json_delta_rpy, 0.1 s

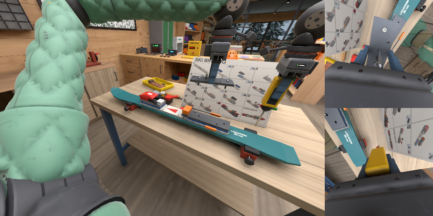R 666 -105 1050, 0 0 -100, 100 0 0, 42. L 588 111 1090, 1 0 -100, -98 -22 -1, 55. Base. Camera 136 48 1224, 70 45 -55, 54 -84 0

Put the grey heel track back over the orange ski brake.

{"right": {"grip": 0.29}, "left": {"position": {"x": -12.0, "y": -8.9, "z": -19.3}, "rotation": {"roll": 0.0, "pitch": 0.1, "yaw": -3.1}, "grip": 0.41}}
